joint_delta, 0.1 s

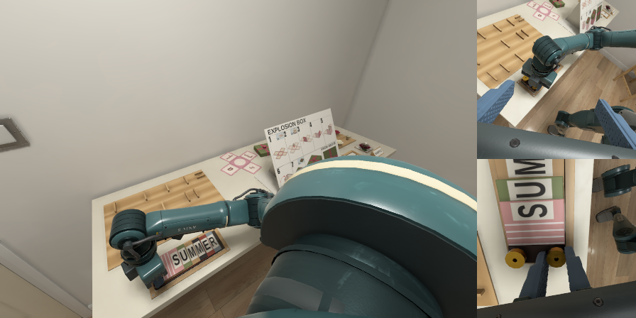R joints 38 28 -56 108 -132 104 159, 387 -108 37, -1 1 -100, -99 14 1, 24. L joints 48 35 -25 130 -85 87 0, 345 49 337, 4 -79 -61, -98 -15 14, 110. Torso joints 449. Base. Camera 83 -69 570, 50 -65 -57, -79 -61 0

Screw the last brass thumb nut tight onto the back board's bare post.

R500500497499495500500510 L500500499499500500500500 B500500500
